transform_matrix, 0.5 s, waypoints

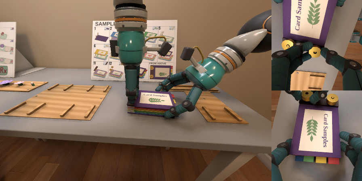R 418 -105 26, 11 67 -73, 99 -9 7, 87, tips 0 -53 146, 12 52 146, -12 50 147. L 407 -6 53, 0 1 -100, -100 4 0, 14, tips 0 15 145, 12 -15 146, -12 -17 146. Base. Head -3 30. Camera 198 -5 189, 87 -4 -50, -5 -100 0
right matrix: 0.018 0.994 0.111 0.418 0.738 -0.088 0.669 -0.105 0.675 0.070 -0.734 0.026; gripper: 0.087; thumb: 0.000 -0.053 0.146; index: 0.012 0.052 0.146; middle: -0.012 0.050 0.147
left matrix: -0.039 -0.999 0.002 0.407 -0.999 0.039 0.006 -0.006 -0.006 -0.002 -1.000 0.053; gripper: 0.014; thumb: 0.000 0.015 0.145; index: 0.012 -0.015 0.146; middle: -0.012 -0.017 0.146
base: 0.000 0.000 0.000
head: -0.052 0.522

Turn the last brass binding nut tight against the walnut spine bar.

right matrix: 0.016 0.994 0.109 0.418 0.737 -0.085 0.670 -0.104 0.675 0.070 -0.734 0.025; gripper: 0.072; thumb: 0.000 -0.048 0.146; index: 0.012 0.047 0.146; middle: -0.012 0.046 0.147
left matrix: -0.935 -0.354 0.003 0.408 -0.354 0.935 0.008 -0.004 -0.005 0.006 -1.000 0.053; gripper: 0.000; thumb: 0.000 0.006 0.141; index: 0.012 -0.009 0.144; middle: -0.012 -0.009 0.143
